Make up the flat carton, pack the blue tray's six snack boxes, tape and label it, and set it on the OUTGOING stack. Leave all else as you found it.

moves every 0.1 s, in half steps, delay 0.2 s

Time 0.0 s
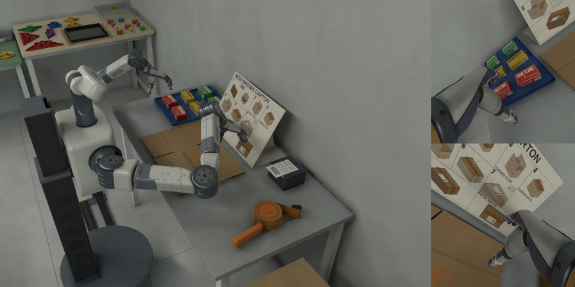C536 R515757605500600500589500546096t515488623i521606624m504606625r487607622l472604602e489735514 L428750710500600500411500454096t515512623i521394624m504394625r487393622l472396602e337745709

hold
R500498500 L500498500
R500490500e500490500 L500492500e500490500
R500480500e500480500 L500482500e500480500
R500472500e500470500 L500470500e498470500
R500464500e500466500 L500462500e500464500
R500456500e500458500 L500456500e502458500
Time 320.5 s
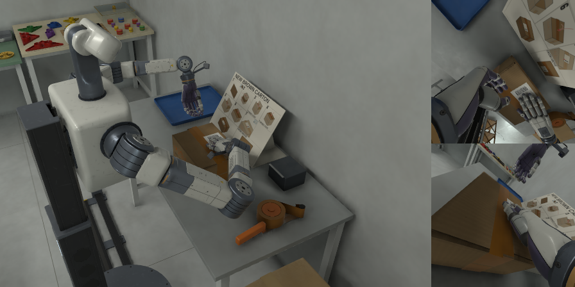C536 R502766588492596525468473591029t556604575i527644597m504652603r482643600l460623585e512713474 L480730635540550423522413455015t515468624i521439625m504438625r488437622l473435610e385689643

hold
Rm501497503
Rm500497503r500503496
R500506500r499503495
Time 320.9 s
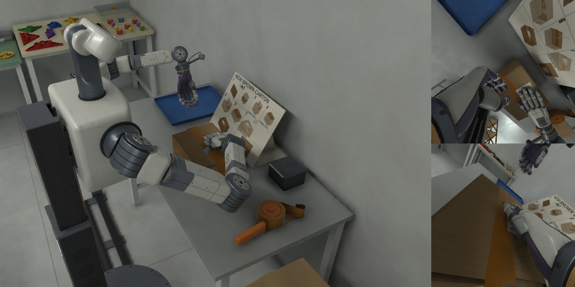C536 R500766592492596525468474591030t556604575i527644597m505653603r483643600l460623585e511713478 L477726638540550423522413455015t515468624i521439625m504438625r488437622l473435610e383687643

Rm500497503r499503495
R500504500r499503494
Rr499504493 L500502502
hold
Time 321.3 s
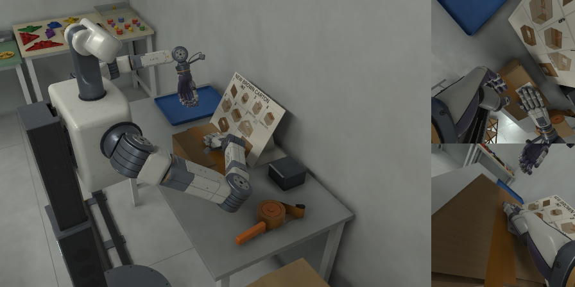C536 R500766592492597525468474591030t556604575i527644597m504653602r482645598l460623585e511713478 L478726638540550423522413455015t515468624i521439625m504438625r488437622l473435610e383687643

Rr500502497
Rr500502497 L500500502
Rr500502498
Rr500502498
Rr500502497 Lt504498500i500495501m500499501
Lt526488497i501474502m499487505r499495501
Lt545470485i503447493m499454504r499480503l497492500
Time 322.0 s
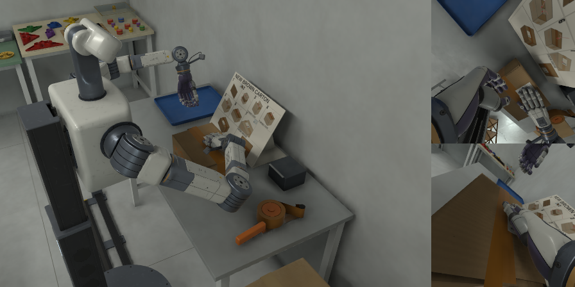C536 R500766592492597525468474591030t556604575i527644597m504653602r482647596l460623585e511713478 L478726638540550423522413455015t515468624i521438625m504438625r488437622l473435610e383687643

Rr500502498 Lt545454469i505433478m500428490r496442494l491472496
Rr500502498 Lt521446458i504449475m501433478r496431480l487453485
Rr500502497 Lt494454463m501459478r497443472l489457480
Lt488474479i500492492m501483487l495474483
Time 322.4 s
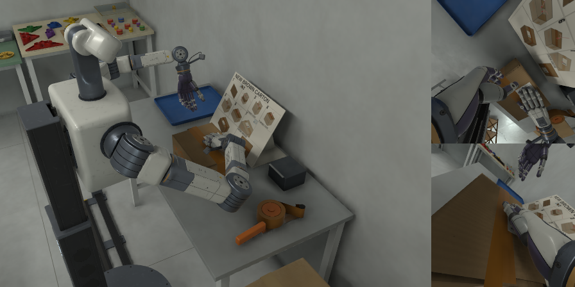C536 R500766592492597525468474591030t556604575i527644597m504653602r482646597l460623585e511713478 L478726638540550423522413455041t566433604i525375614m503379625r485397623l466417608e383687643

Lt491489491i500496496m500490490r500491491l501490491
Rr500502498 Lt496497498i500496495r500498498l501493493
R503484495r500502498 L500504500500502498500t498499500
R508446487r500502497 L499508496497502496500t498500501i500498497l500497497
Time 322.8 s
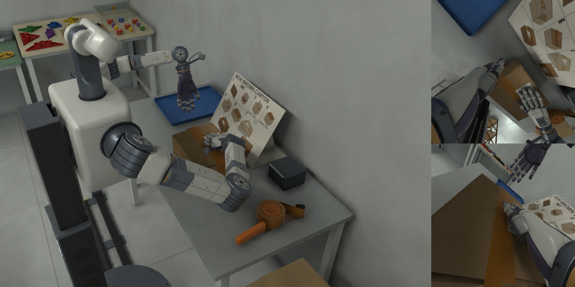C536 R500766592492597525468474591030t556604575i527644597m504653602r482645598l460623585e511713478 L478726638540550423522413455028t558397574i526359600m504349605r483356598l460381589e383687643

R510428482499512510500m500498502 L499510492495502497500i500497497
R508442483502534530500m500502498 L501510490495504497500
R503466481503550548500m500503497r500502498e501506453 L501512490497504496500t500500499i501497497
R505476479502552554500r500502498 L501514490497504494500i501498497
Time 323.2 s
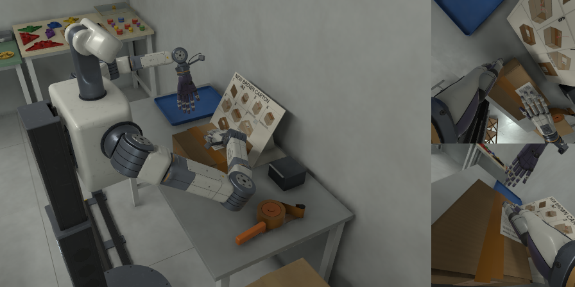C536 R502755589486596526480471594029t556604575i527644597m504651605r483645598l460623585e514710473 L478728637540547421519412457030t555396575i526357598m504347602r483355598l460377585e383688643

R506478475500550557500r500502497 L499512492
R508478471499550559500 L499512492495502497500
R513474464497550559500 L499512490495502497500t500499500i500499498
R518472459495550559500r499502498 L499512490497502496500t499499500i500499498
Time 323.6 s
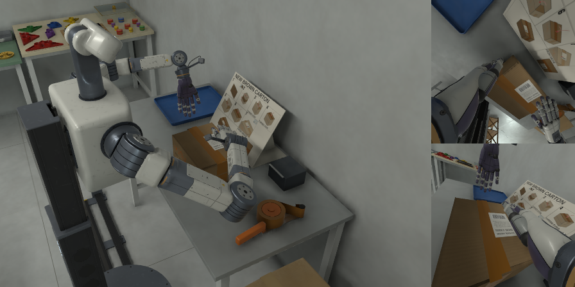C536 R502750585464586535521471593030t556604575i527644597m504653602r483645597l460623585e513713462 L478730635539545420516411458030t555396574i527357598m504347602r483355598l460377585e382689643

R522472456493548560500r499502498 L499512490497502496500t500500501i500499498
R524472456489546560500r499502497 L499512490497502496500
R526472458485546561500r500501498 L499512492t501500500
R525474462482546559500 L499510492500500498500
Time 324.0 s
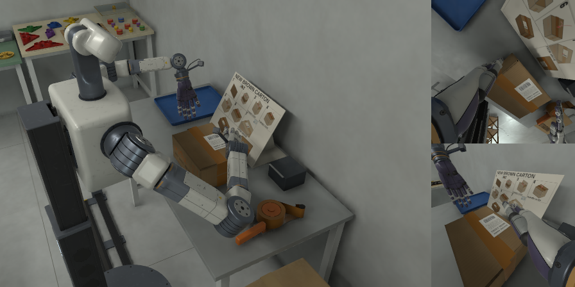C536 R505743577446569548560492579030t556604575i527644597m504653602r482646597l460623585e509716450 L477732633539542418513409460028t555396575i527359600m504347602r483355598l460377585e380691642

R521476467480546558500r500502498 L497512492500500498500t501500500
R516482471476544558500e502492484 L497512490500498498500t499500500
R511488478474544556500 L497512490500498498500
R504492487472544557500r500501498 L497512492500498498500t497499500
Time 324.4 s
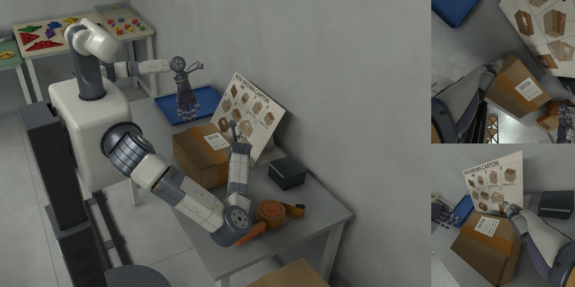C536 R510737569438549562578536551030t556604575i527644597m504653602r482646597l460623585e508715445 L477735631540540418512409461029t557397574i527359600m504347602r483355598l460377585e379692642

R495498497472544555500r500500499 L497512492500498498500t498499500
R490502503469546553500r500499501 L497512492500496498500t498499500
R485508510467546551500 L497512490502496498500t501500500
R480512515467548551500 L497512490502496498500
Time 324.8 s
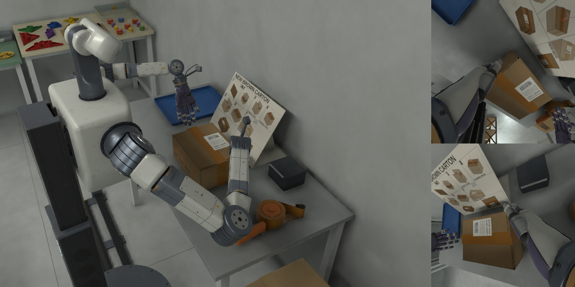C536 R510736567442539571570568520030t556604575i527644597m504653602r482646596l460623585e509716448 L476737629542540418511409461028t554396575i527359600m504347602r483355598l460377585e377692641

R477516520465548550500r500499501e505508558 L497512490502494500500
R473516524464548546500e503506564 L495510493502494500500t499500500
R477512522471538537500 L495508495t501500500
R488508512485520518500 L498506498500498500500t501500500
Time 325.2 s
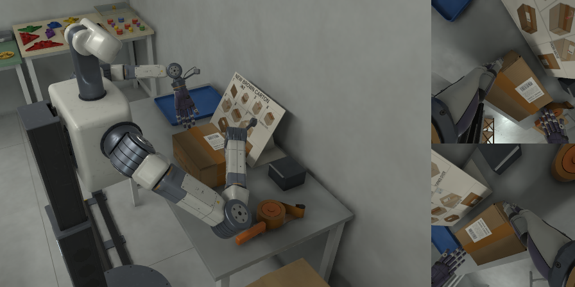C536 R506738571454538580541589481030t556604575i527644597m504653602r482645597l460623585e509718459 L476739627545540420512409460028t555396574i527359600m504347602r483355598l460377585e374693641

L500502498t501500500
hold
R500500498 Lt501500500
hold
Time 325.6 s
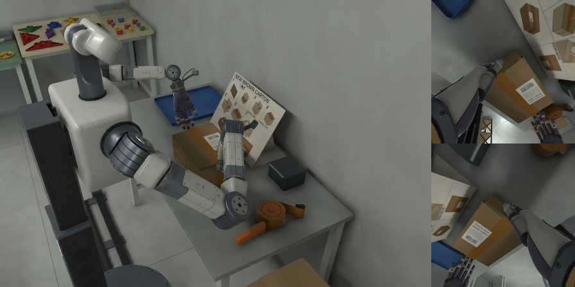C536 R504740573460541582526591467030t556604575i527644597m504653602r482645598l460623585e509718463 L475740627546541421512409460028t556396574i527359600m504347602r483355598l460377585e374693641

hold
R494538511 L507538491t499500500
R489572522 L515572480t498499500
R484580529 L520580469500502500500
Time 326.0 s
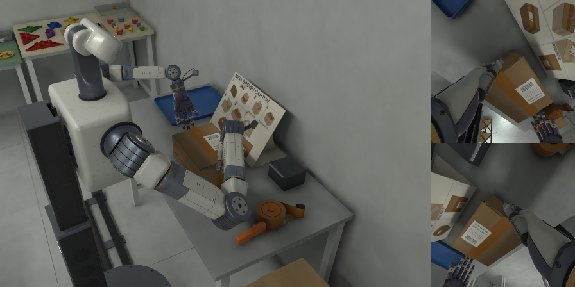C536 R504742574460541582527591467030t556604575i527644597m504653602r482645598l460623585e508719463 L476742627546541421512409460029t558397574i527359600m504347602r483355598l460377585e374693641

R484560531500502500500 L520558471t499500500
R482532531 L518532469
R480512531 L515512467t499500500
R489500520 L512500474t500499500
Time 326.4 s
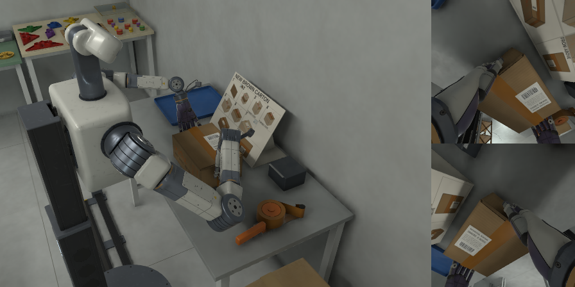C536 R501755579460541582526591467030t556604575i527644597m504653602r482645598l460623585e504725468 L479755621546541421512409460029t556396574i527359600m504347602r483355598l460377585e378700639

R492498513i500499501 Lr499499499
Rr500497503 Li500501501m500502503
Rm500497503r500497504l500498502 Lt499501502r499500500
Ri500497503m500497504 Lt500501502i500501501m500503504r500501501
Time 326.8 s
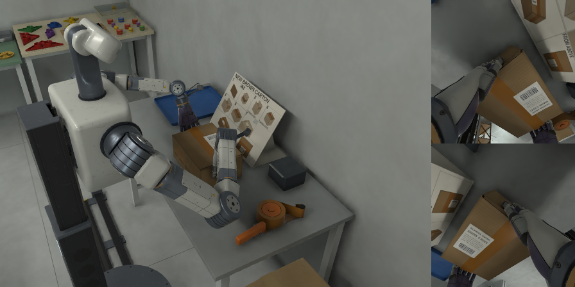C536 R500755582461544581527590465031t555604574i527645595m504656599r482647595l460624583e504724471 L480755619546543423513410458031t556396573i527355595m504345599r482353595l460377585e379700639

R493486509m500496505r501497504l500498503 L506488485t499501502m500503503r500502502
R493468509i500497504r501496505 L506470485t501502502i500502501m500504504
R493440509m500496504l500497503e515482506 L506442487t500502502i500502501
R493412509i501496504l500497504 L506414487t499501502i500502500m500504505r500502502
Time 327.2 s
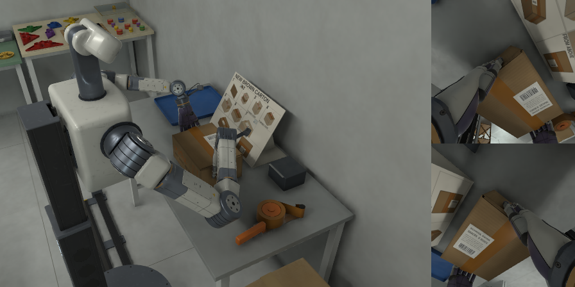C536 R500755581461544581527589464031t555604574i526645595m504656600r482647595l460624583e504724471 L480755619546544422514410458031t555395573i527355595m504345600r482354597l460377585e379699639

R491396509i501497504m500495505r501495506 L506398485t502502502i500501499r500501500
R491392509i501496504m500494506r501495506 L504394485t503502502i501500498m501505505r500503501
R492414511r501494506 L504416485i500501500m501505506r500501500
R494452511i501497503m501495506 L504454485t502502503r500501499
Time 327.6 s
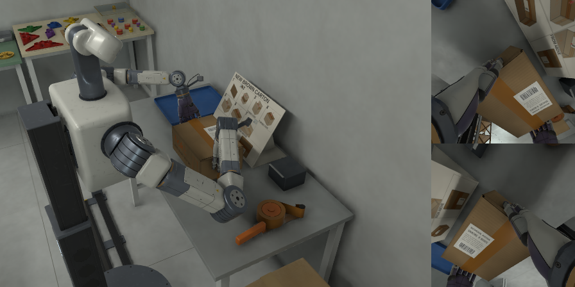C536 R500736581461544581527589464031t555604574i527645596m504655600r482647596l460624584e509718473 L480736619546543422513410458031t556396574i527355593m504345600r482354596l460377585e378693641

Ri501496504m501494506 Li500502502m500506507r500502500
Rr501495506l500498502 Lt499501503
Ri501496505m501494507l501497502 Lt499502504i500502503m499506507r500502501
Ri501496505m501496506r502494506l501498502 Lm499507508r500502502l500501501
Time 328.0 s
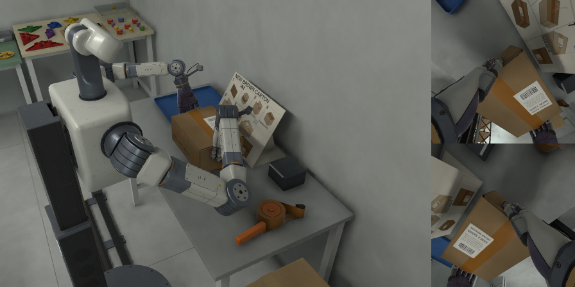C536 R500731581461544581527589464030t555604574i527644596m504654600r482646596l460623585e510716475 L480731619546543422513410458031t557396573i527355593m505345600r482354594l460377585e378691642

Rt501500500m501496506r502494506 Lt500502504i499502504r500502503
Rm501494507l500498501 Lt499502504i499503504 B500498499
Rr501494506l500498501 Lm499508508r500502504 B499496497
Rt501500500i500496504m501493507l500499500 Lt501503504m499508508 B499494496
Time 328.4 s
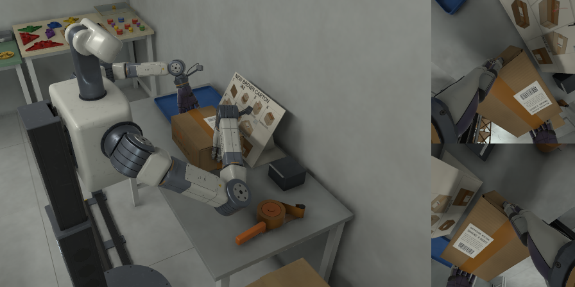C536 R500731581461544581527589464030t556604575i527644597m504654602r483645597l460623586e510716475 L480731619546543422513410458031t556396574i527355594m505345600r482355595l460377585e378691642

Ri500496504r501494507l500500499 Lt500503504m499509509r500503504 B500493495
Rm501494505r501495506l500500498 Lt499502504i500503504r501504505 B500492495
Rt498501500r501494507l499501497 Li500503504r500503504 B499491494
Rr501494506l499502496 Li500503504m499509509 B499490494
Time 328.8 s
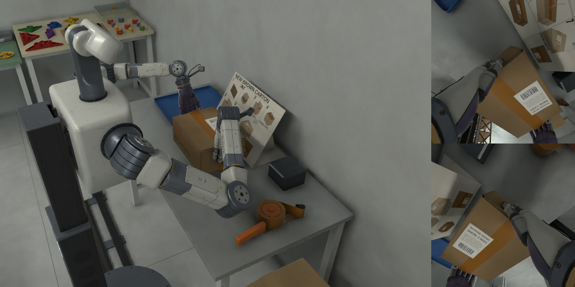C536 R502731578462544581527589464030t557603574i527643597m504654602r482645597l460622586e511716471 L483731616545543422513410458031t556396574i527356595m504346601r482355596l460377585e382691639

Rt499500500m501494507l499502495 Li500504504r501503504 B499490493
Rt501500500l500502496 Lt500502503i500504505m500509509r501503504 B499490493
Rt500499500r501493507l500502495 Lm500509510r501502503 B500490493
Rt500500501r501493508l499503494 L506496485t500502502i500504505 B500490494
